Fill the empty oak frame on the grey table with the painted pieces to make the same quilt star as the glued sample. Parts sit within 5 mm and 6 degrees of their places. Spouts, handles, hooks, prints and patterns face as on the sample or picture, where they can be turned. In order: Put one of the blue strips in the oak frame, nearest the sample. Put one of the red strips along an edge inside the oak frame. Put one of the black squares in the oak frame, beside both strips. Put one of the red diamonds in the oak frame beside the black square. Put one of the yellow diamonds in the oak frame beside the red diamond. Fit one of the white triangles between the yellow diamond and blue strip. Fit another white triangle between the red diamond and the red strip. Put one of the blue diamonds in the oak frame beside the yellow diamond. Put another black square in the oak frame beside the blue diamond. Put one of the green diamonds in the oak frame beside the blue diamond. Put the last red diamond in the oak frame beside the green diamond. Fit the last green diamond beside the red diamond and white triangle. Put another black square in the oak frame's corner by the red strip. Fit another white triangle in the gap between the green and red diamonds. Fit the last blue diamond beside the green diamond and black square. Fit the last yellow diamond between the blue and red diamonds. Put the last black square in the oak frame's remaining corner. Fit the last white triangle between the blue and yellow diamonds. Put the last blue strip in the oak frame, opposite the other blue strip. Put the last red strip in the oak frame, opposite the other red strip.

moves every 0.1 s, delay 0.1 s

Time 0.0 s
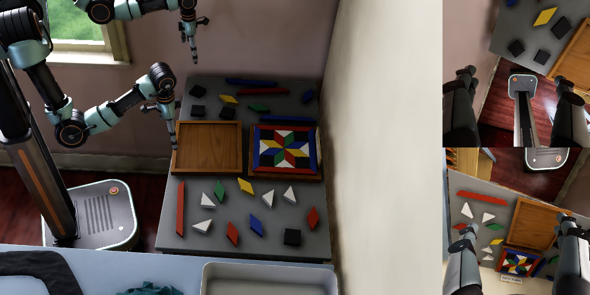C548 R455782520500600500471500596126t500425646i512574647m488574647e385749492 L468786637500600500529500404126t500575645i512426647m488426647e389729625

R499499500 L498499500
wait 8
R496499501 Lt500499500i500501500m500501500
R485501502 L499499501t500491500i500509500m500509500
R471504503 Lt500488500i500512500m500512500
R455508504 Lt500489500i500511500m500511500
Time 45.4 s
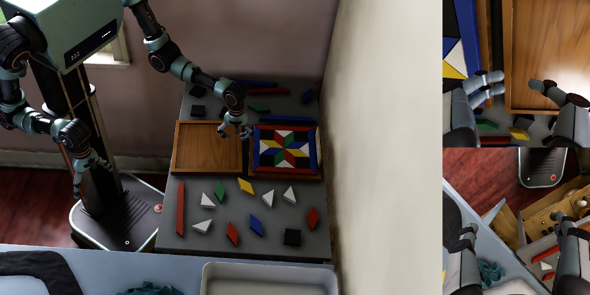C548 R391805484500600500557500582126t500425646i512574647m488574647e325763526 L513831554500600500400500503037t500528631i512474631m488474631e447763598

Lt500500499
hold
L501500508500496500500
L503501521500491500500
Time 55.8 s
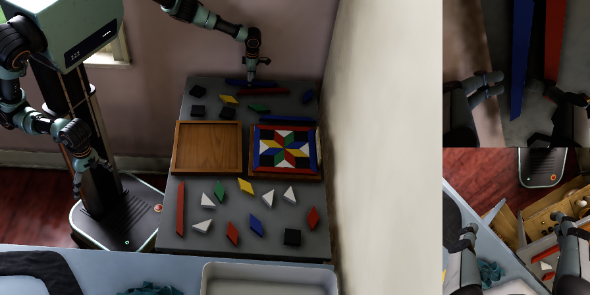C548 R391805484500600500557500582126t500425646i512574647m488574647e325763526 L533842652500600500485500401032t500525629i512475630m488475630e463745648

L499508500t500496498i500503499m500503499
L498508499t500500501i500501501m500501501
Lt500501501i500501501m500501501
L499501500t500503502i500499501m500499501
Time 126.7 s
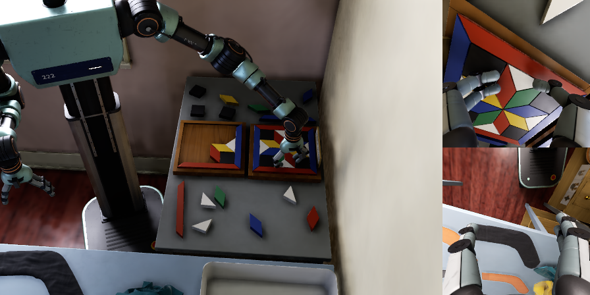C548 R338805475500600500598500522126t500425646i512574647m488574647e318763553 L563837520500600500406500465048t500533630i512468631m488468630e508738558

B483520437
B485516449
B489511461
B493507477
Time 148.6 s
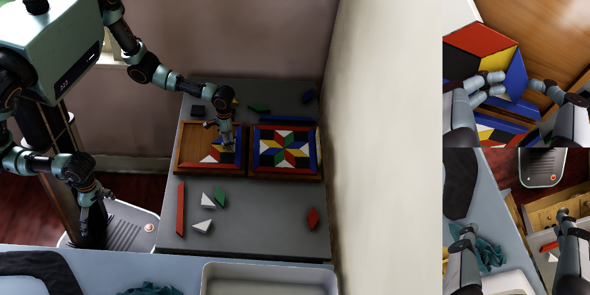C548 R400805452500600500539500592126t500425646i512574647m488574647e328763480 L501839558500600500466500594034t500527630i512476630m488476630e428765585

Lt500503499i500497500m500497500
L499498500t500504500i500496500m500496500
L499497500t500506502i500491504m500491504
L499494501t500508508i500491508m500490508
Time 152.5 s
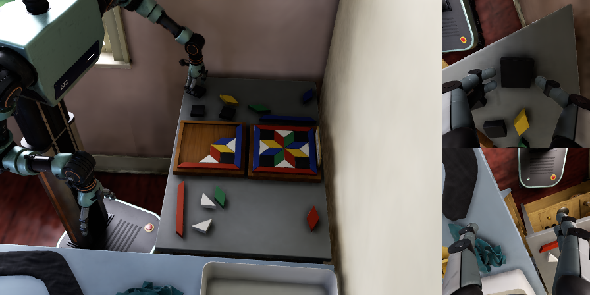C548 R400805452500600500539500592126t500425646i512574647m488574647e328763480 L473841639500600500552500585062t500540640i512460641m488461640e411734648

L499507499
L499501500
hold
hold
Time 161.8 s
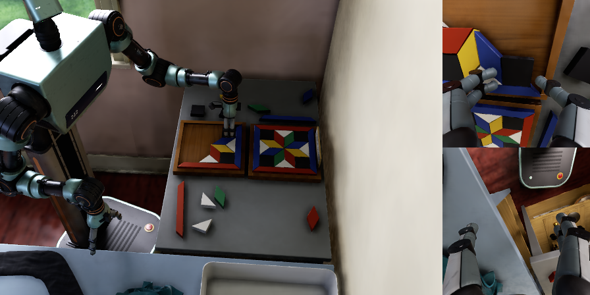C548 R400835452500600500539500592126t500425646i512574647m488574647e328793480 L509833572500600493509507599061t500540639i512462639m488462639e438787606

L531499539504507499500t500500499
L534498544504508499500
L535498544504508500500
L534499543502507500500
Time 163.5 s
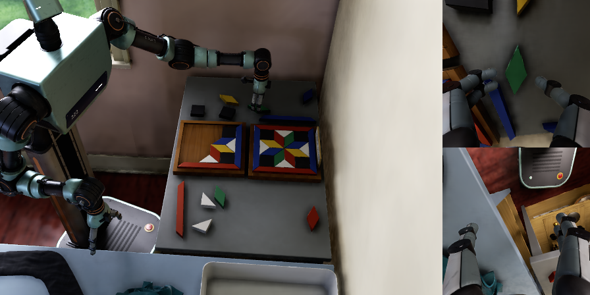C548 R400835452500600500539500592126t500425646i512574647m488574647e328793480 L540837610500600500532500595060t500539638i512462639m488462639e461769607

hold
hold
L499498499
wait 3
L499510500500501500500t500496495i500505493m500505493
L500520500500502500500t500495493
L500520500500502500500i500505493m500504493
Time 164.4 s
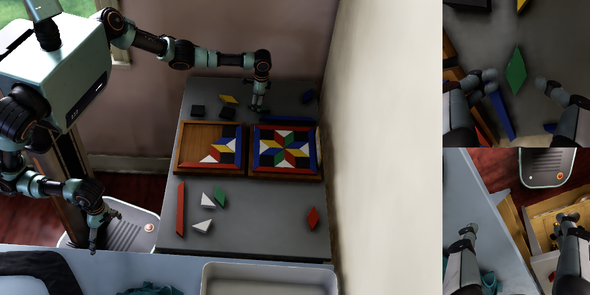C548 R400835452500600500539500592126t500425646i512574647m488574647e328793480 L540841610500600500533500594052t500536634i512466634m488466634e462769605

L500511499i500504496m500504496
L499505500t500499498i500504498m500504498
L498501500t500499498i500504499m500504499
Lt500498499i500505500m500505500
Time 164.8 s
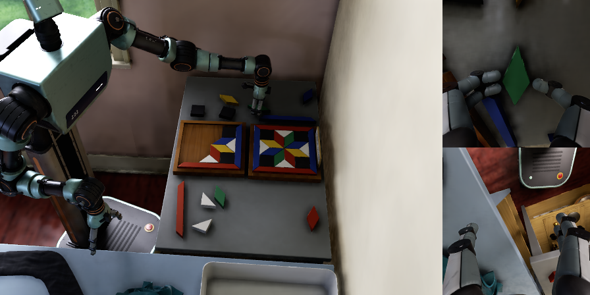C548 R400835452500600500539500592126t500425646i512574647m488574647e328793480 L540845610500600500534500594046t500534630i512471630m488470631e463768604

Lt500497499i500505500m500505500
Lt500496500i500505500m500505500
Li500505500m500505500
Lt500494500i500505500m500505500
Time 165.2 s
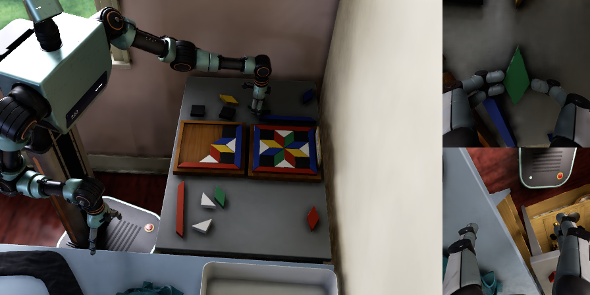C548 R400835452500600500539500592126t500425646i512574647m488574647e328793480 L540845610500600500534500594036t500530629i512476631m488477631e463768604

Lt500499500i500500501m500505500
Li500501500m500501500
Lt500498499i500502499m500501499
Lt500495498i500504498m500503498
Lm500503498
Lt500495499i500505499m500504499
L499497500
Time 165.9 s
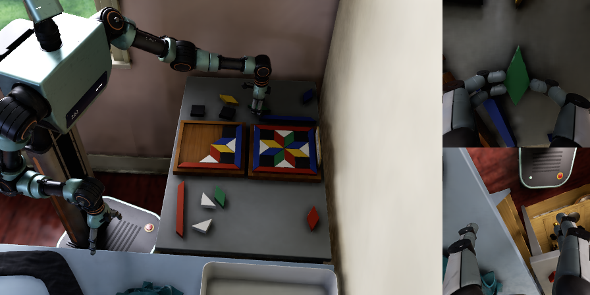C548 R400835452500600500539500592126t500425646i512574647m488574647e328793480 L540845610500600500534500594034t500529629i512477630m488478630e463768604

L499487500
L498476499
L496471497500497500500
L492474493500493500500
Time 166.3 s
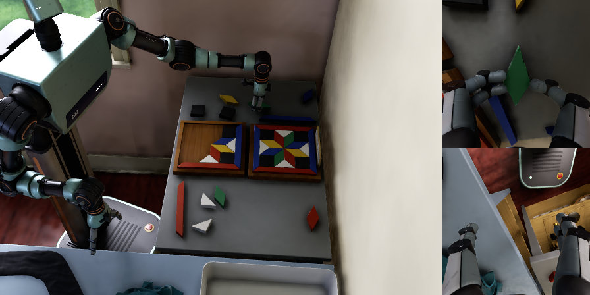C548 R400835452500600500539500592126t500425646i512574647m488574647e328793480 L540838609500600500532500595034t500529630i512477631m488478631e461769607

L483483485500486500500
L475491478500479500500
L467496471500472500500t500494498
L463496466499468500500i500505498
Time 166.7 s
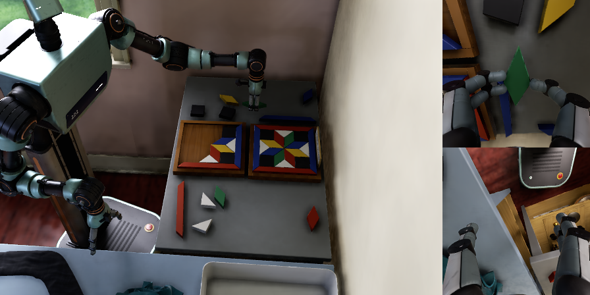C548 R400835452500600500539500592126t500425646i512574647m488574647e328793480 L531833602501600501506499600034t500529630i512477631m488478631e452775612

L459497463499465500500m500504498
L460497463500465501500t500494498
L460499463500464501500
L461500463499464500500
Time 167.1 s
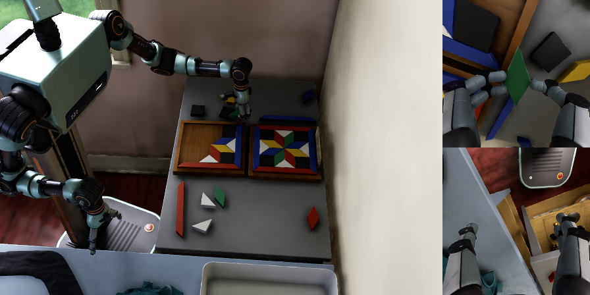C548 R400835452500600500539500592126t500425646i512574647m488574647e328793480 L515833587500600501458499591033t500529630i512477631m488478631e440783612

L461501464499465500500
L461501465499466500500
L464501468500468501500
L470502472500473501500
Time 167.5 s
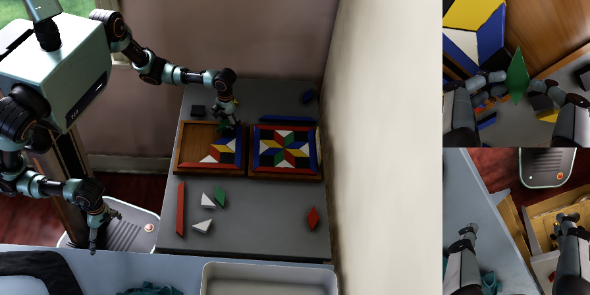C548 R400835452500600500539500592126t500425646i512574647m488574647e328793480 L500833573500600500421500561033t500529630i512477631m488478631e429791606

L479502480500481500500m500504499
L487502488500488500500t500495498i500504498m500503499
L493501495500494500500
hold
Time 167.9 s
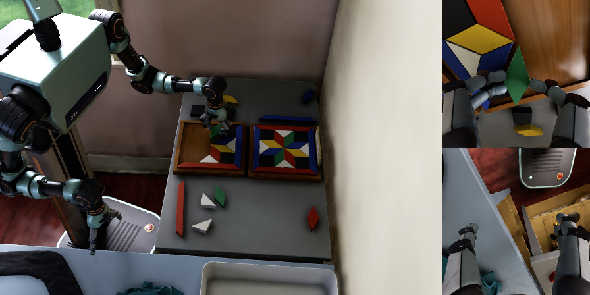C548 R400835452500600500539500592126t500425646i512574647m488574647e328793480 L494835567500600500410500545033t500528630i512477631m488478631e424794601

hold
hold
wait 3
L500499500500501500500
L501500500
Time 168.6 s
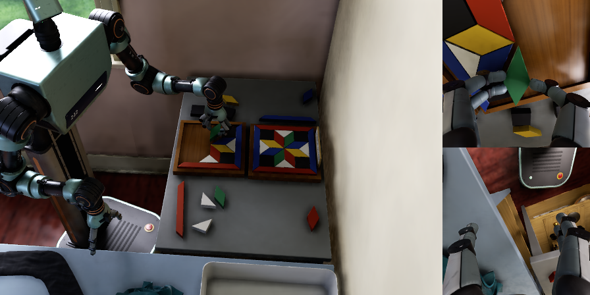C548 R400835452500600500539500592126t500425646i512574647m488574647e328793480 L494835567500600500411500545033t500528630i512477631m488478631e424794601

L501502500500501500500
L500504500
L499505500
L498505500
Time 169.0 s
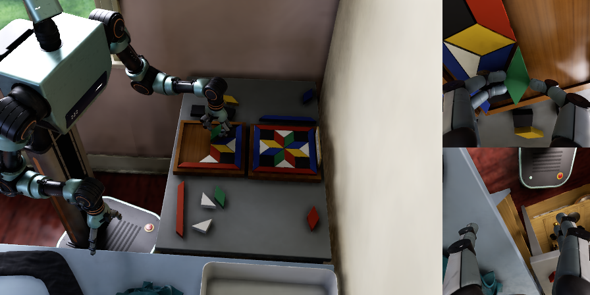C548 R400835452500600500539500592126t500425646i512574647m488574647e328793480 L494836567500600500411500546033t500528630i512477631m488478631e424794600

L499505500
L499505500
L501502499
L502500497
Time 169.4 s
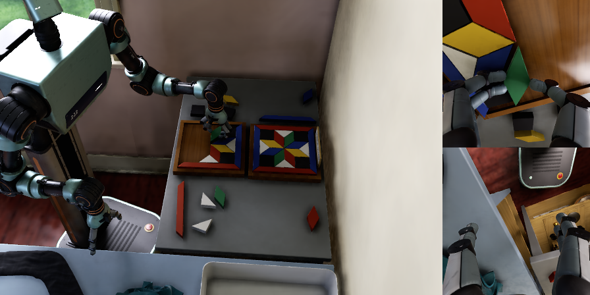C548 R400835452500600500539500592126t500425646i512574647m488574647e328793480 L495838566500600500411500546033t500528630i512477631m488478631e424794600

L503499496
L501499497
hold
hold
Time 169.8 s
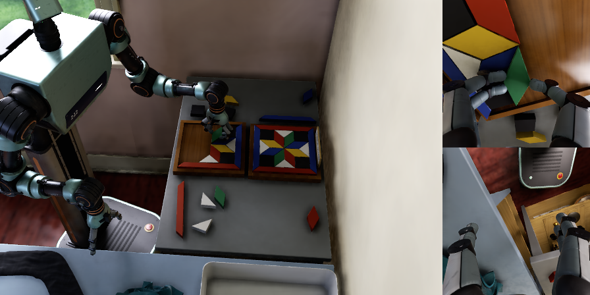C548 R400835452500600500539500592126t500425646i512574647m488574647e328793480 L495839565500600500411500546033t500528630i512477631m488478631e424795598

Lt500497499i500503499m500502499
L499500500t500499500i500501500m500501500
Lt500501500i500499500m500499500
Lt500502500i500497500m500497500
Lt500504500i500496500m500496500
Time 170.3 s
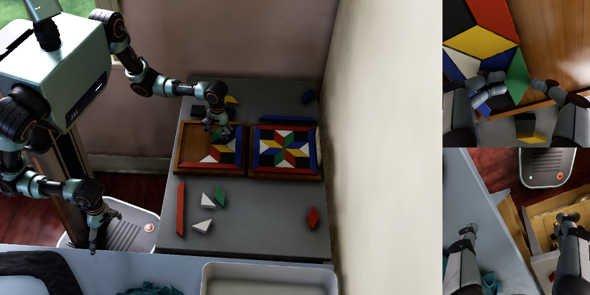C548 R400835452500600500539500592126t500425646i512574647m488574647e328793480 L495839565500600500411500546036t500530630i512476631m488477631e424795598

L499498501t500506501i500493500m500491500
L499496501t500503500i500493500m500492500
L499494500
L499494500499501500500t500499499
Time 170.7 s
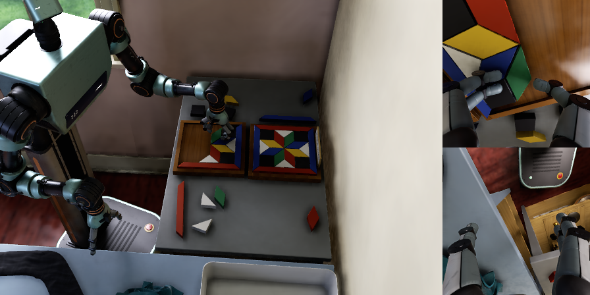C548 R400835452500600500539500592126t500425646i512574647m488574647e328793480 L495838566500600500411500546048t500534630i512469631m488469631e425794598

hold
hold
L499499500
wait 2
B500500497
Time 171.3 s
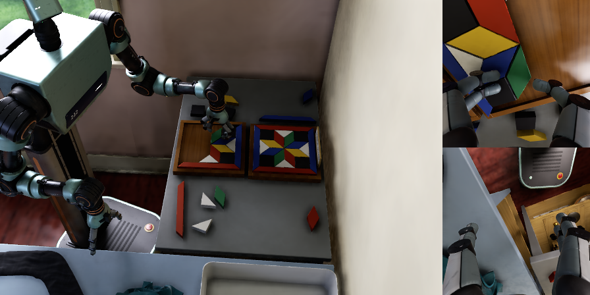C548 R400835452500600500539500592126t500425646i512574647m488574647e328793480 L495837565500600500412500547048t500534629i512468631m488468631e425794599

B500502487
B500503473
B500505458
B501506446
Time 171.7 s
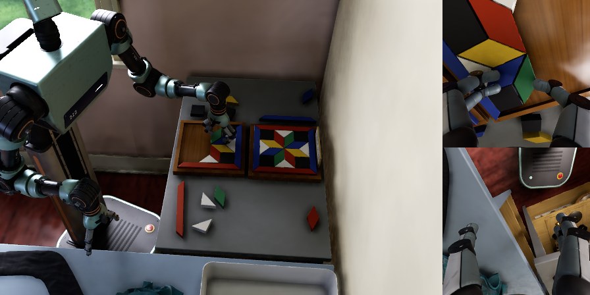C548 R395835451500600500545500589126t500425646i512574647m488574647e325793483 L498837558500600500415500552048t500534629i512468631m488468631e430794596

B501508434
B501509427
B501509422
B501509422
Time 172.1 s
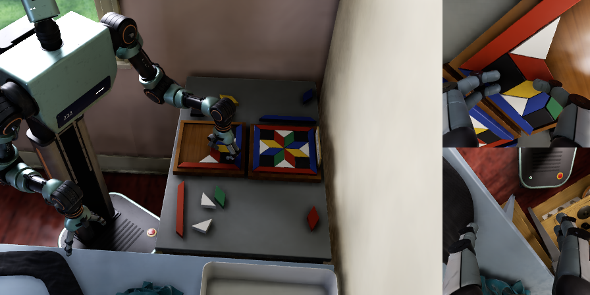C548 R380835449500600500562500578126t500425646i512574647m488574647e317793495 L501837533500600500427500568048t500534629i512468631m488468631e443794584

B501509422
B501508426
B501507436
B500506445
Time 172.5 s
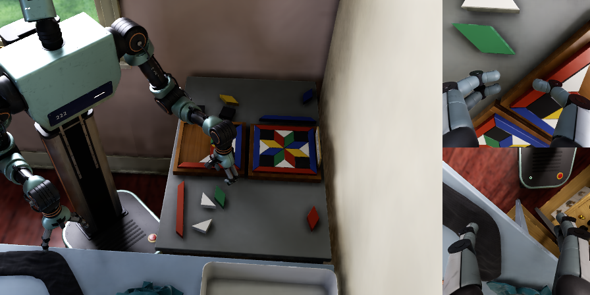C548 R364835451500600500577500564126t500425646i512574647m488574647e312793508 L500837508500600500443500582048t500534629i512468631m488468631e453794570

B500505456
B500503471
B500502486
B500502491
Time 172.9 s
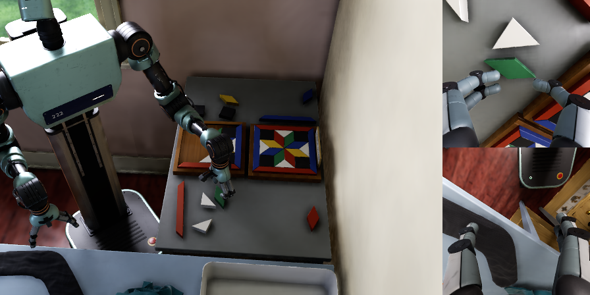C548 R357835452500600500583500556126t500425646i512574647m488574647e310793515 L498837497500600500451500587048t500534629i512468631m488468631e457794563

B500504484
B501508469
B501512454
B501514443
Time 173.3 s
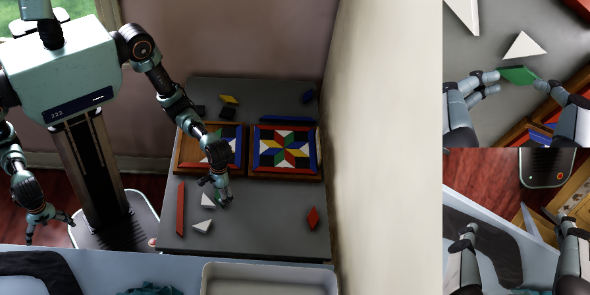C548 R352835455500600500587500550126t500425646i512574647m488574647e311793521 L496837488500600500458500591048t500534629i512468631m488468631e461794557

B501516433
B501518427
B501519421
B501519421
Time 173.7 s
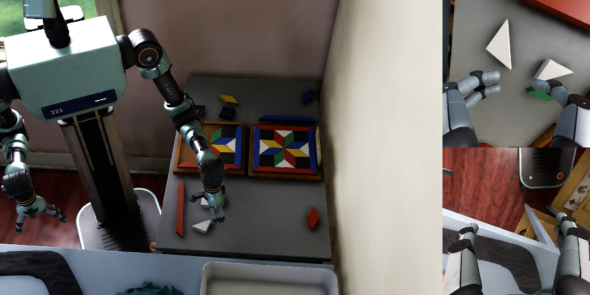C548 R341835464500600500595500531126t500425646i512574647m488574647e314793537 L489837467500600500477500597048t500534629i512468631m488468631e468794542

B501518423
B501518427
B501516436
B501513447
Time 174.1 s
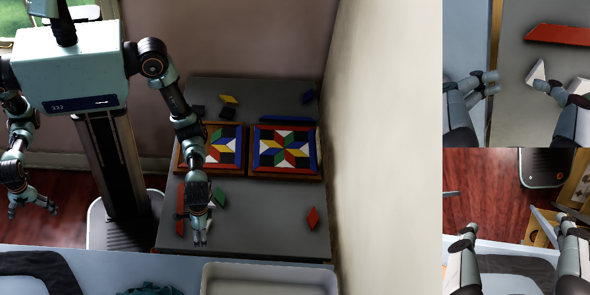C548 R333835475500600500599500511126t500425646i512574647m488574647e321793552 L478837448500600500497500600048t500534629i512468631m488468631e473794525

B501509460
B500506473
B500503488
hold
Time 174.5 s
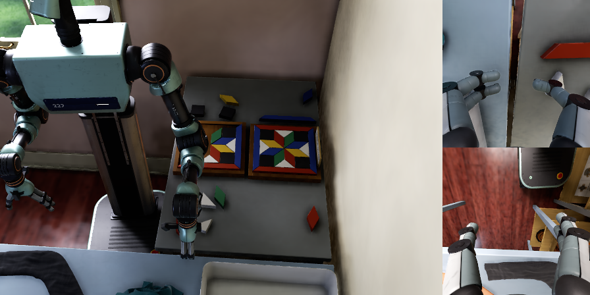C548 R330835480500600500600500502126t500425646i512574647m488574647e325793558 L472837440500600500506500600048t500534629i512468631m488468631e474794518

hold
hold
hold
L515499507500506500500
L533498515500513500500
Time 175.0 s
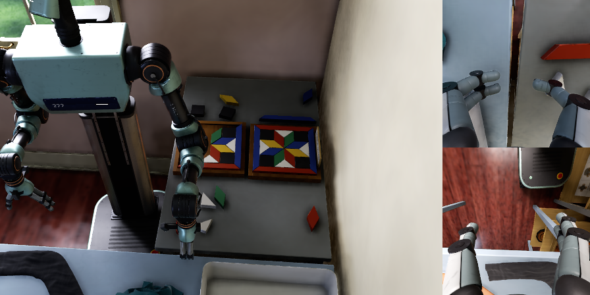C548 R330835480500600500600500502126t500425646i512574647m488574647e325793557 L472837441499600500506500600048t500534629i512468631m488468631e476794519

L552497522500520500500
L563497526500525500500
L566497527500528500500
L566497526500529500500
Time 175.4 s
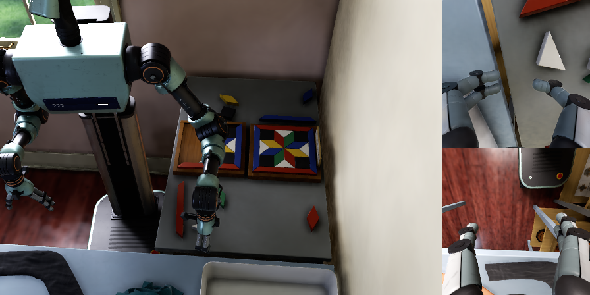C548 R330835480500600500600500502126t500425646i512574647m488574647e325793557 L494836449500600500536500593048t500534629i512468631m488468631e502779530

L564497524500528500500
L563497523500528500500
L561498521500528500500
L560498519500528500500
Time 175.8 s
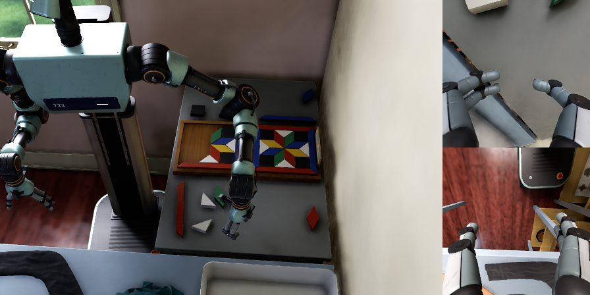C548 R330835480500600500600500502126t500425646i512574647m488574647e325793557 L521836459500600500570500572048t500534630i512468631m488468631e521754535

L558499518500528500500
L558499517500529500500
L555499515500529500500
L554499513499528500500
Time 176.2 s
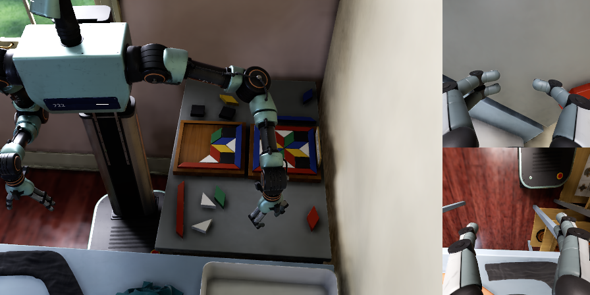C548 R330835480500600500600500502126t500425646i512574647m488574647e325793557 L545836466499600500592500540048t500534630i512468631m488468631e525744534

L553498512499529499500
L550498511500528499500
L545497509500526499500
L535498506500521499500
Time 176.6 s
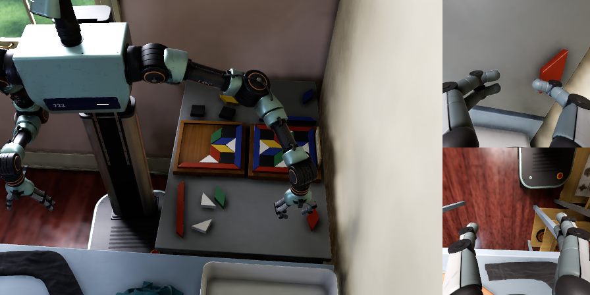C548 R330835480500600500600500502126t500425646i512574647m488574647e325793557 L567835470499600500600501502048t500534630i512468631m488468631e523750529

L524498504500516499500
L515498503501511499500
hold
L501499501
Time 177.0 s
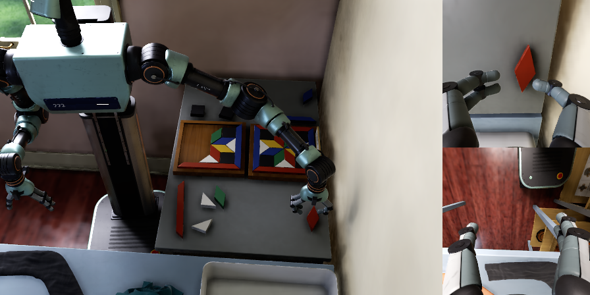C548 R330835480500600500600500502126t500425646i512574647m488574647e324793557 L576835471500600500598500482048t500534630i512468631m488468631e521753524

hold
hold
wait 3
L499498500
hold
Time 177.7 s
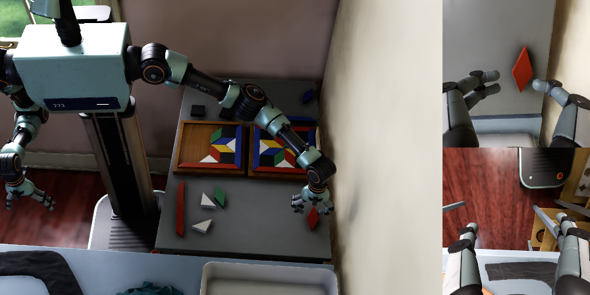C548 R330835480500600500600500502126t500425646i512574647m488574647e325793557 L577835471500600500598500481048t500534630i512468631m488468631e521753523

hold
hold
L506507499m500499500
L512516498499500500500
L509517496
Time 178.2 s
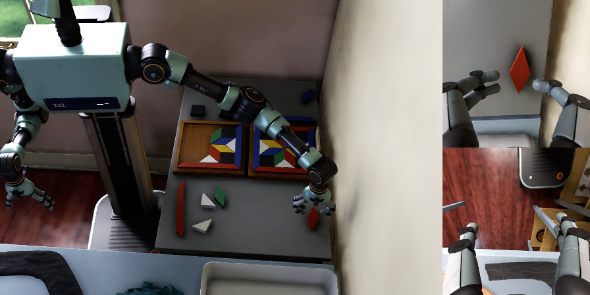C548 R330835480500600500600500502126t500425646i512574647m488574647e325793557 L579838471500600500598500482048t500534630i512468631m488468631e519756517

L506512497500501500500
L504509500
L500510501e494491469
L496508501e496495482
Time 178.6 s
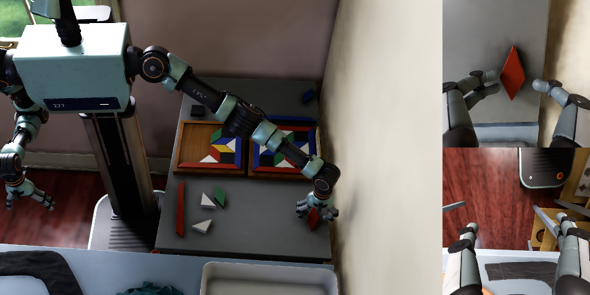C548 R330835480500600500600500502126t500425646i512574647m488574647e325794557 L581844470499600499598501481048t500534630i512468631m488467631e516754503

L495504501e498501493
L498500501e499501500
Le500502501
L499499501500500500500
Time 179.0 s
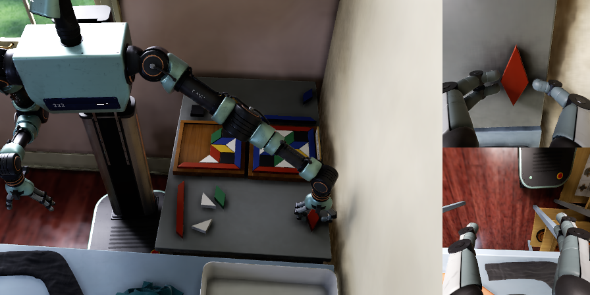C548 R330835480500600500600500502126t500425646i512574647m488574647e325793558 L580845470500600500598500481048t500534630i512468631m488467631e515754502

hold
hold
hold
L499498501
Lt500495500i500505500m500505500
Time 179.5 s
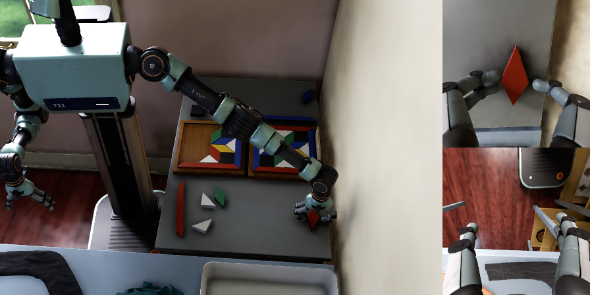C548 R330835480500600500600500502126t500425646i512574647m488574647e325793557 L580845470500600500598500481048t500534630i512468631m488467631e515753501

hold
hold
Lt500494500i500505500m500505500
Li500505500m500506500
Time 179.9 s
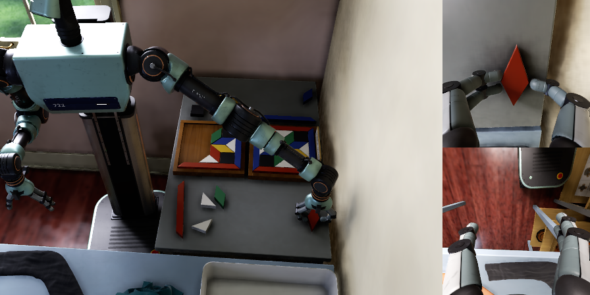C548 R330835480500600500600500502126t500425646i512574647m488574647e325793557 L580845470500600500598500481039t500529630i512473631m488472631e515753501

Lt500498500i500505500
Lt500502499i500500499m500506499
Lt500500499i500502499m500501499
Lt500497498i500503498m500501498
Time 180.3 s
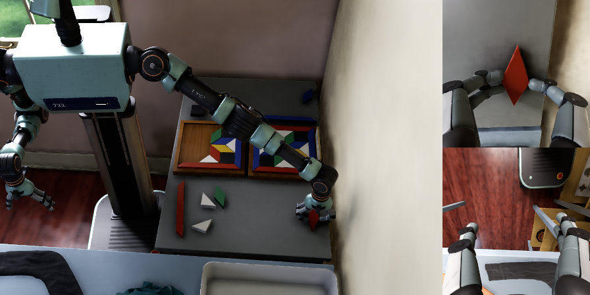C548 R330835480500600500600500502126t500425646i512574647m488574647e325793557 L580845470500600500598500481036t500529630i512474631m488477631e515753501

Lt500495499m500500499
L501494501t500496499m500501499e502504511
L502484501t500496499i500504499m500502500e505508528
L501476501500499499500e510506537
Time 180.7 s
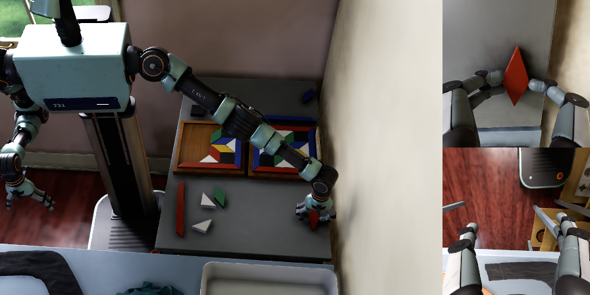C548 R330835480500600500600500502126t500425646i512574647m488574647e325794557 L581844470500600500598500481034t500527629i512475631m488476630e516755506

L496473501500497500500
L491476500499494500500m500503499
L484483497499487500500
L477492495500480500500
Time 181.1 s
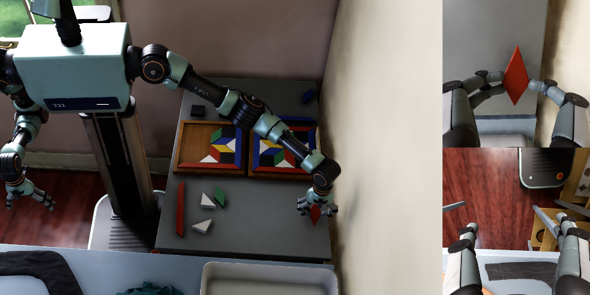C548 R330835480500600500600500502126t500425646i512574647m488574647e324793557 L579835470501600500599499487034t500527629i512475631m488477631e521754520

L471496493500473501500
L467497492500469501500
L465497493499467500500t500495498
L464497493499466500500i500505499m500503499
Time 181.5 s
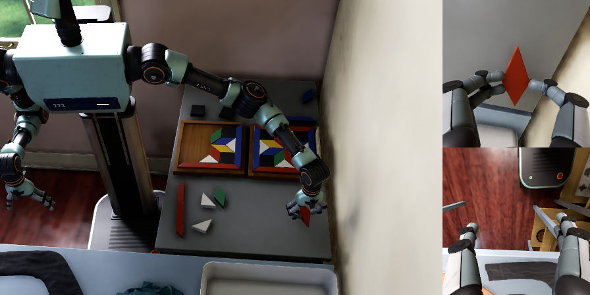C548 R330835480500600500600500502126t500425646i512574647m488574647e325794557 L567834466500600500597500525034t500527629i512475631m488477630e523750529

L464497493500466501500
L465497492500465501500t500494499m500504499
L466497492500466500500t500494498
L465497492500466500500i500506498
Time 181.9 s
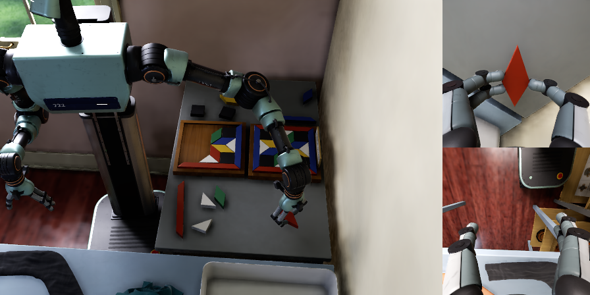C548 R330835480500600500600500502126t500425646i512574647m488574647e325793557 L553833463500600500575500567033t500527629i512475631m488477630e524747532

L464498492500466500500
L465498493500466500500
L465499493499466500500
L466499492499466500500
